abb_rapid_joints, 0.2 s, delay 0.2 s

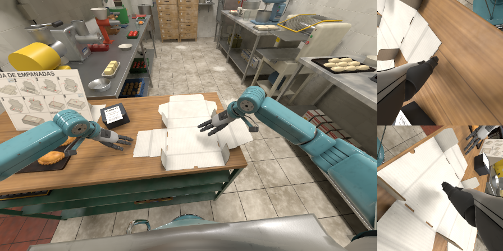R joints 48 41 -48 107 56 -79 -39, 485 -200 97, 29 -34 -89, 19 94 -30, 31, tips 55 104 74, 27 144 97, 4 155 100. L joints 47 58 -56 104 55 -69 -45, 476 350 53, 26 55 -79, -26 83 49, 30, tips 55 -104 74, 27 -143 97, 4 -154 102. Torso joints 386. Base. Camera 120 -7 558, 65 -6 -76, -9 -100 0
T_ROB_R: MoveAbsJ [48.3,41.0,-47.9,107.3,55.7,-79.5,-39.3], vmax, fine, tool0;
T_ROB_R: g_MoveTo 30.6;
T_ROB_R: Set_thumb [55.2,103.9,74.3];
T_ROB_R: Set_index [26.6,143.6,97.0];
T_ROB_R: Set_middle [4.0,155.4,100.0];
T_ROB_L: MoveAbsJ [47.4,58.4,-56.2,103.9,55.2,-69.0,-45.2], vmax, fine, tool0;
T_ROB_L: g_MoveTo 29.8;
T_ROB_L: Set_thumb [55.3,-103.6,74.2];
T_ROB_L: Set_index [26.8,-143.3,96.8];
T_ROB_L: Set_middle [4.5,-153.5,102.1];
Set_torso [385.7];
Set_base [0.0,0.0,0.0];

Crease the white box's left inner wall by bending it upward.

T_ROB_R: MoveAbsJ [42.5,34.8,-51.2,99.7,50.6,-68.5,-41.9], vmax, fine, tool0;
T_ROB_R: Set_thumb [55.3,103.8,74.3];
T_ROB_R: Set_index [26.7,143.3,96.2];
T_ROB_R: Set_middle [3.8,155.5,99.9];
T_ROB_L: MoveAbsJ [46.6,57.9,-56.6,103.1,54.3,-67.9,-45.1], vmax, fine, tool0;
T_ROB_L: g_MoveTo 30.1;
T_ROB_L: Set_index [26.7,-143.3,96.9];
T_ROB_L: Set_middle [4.4,-153.5,102.2];
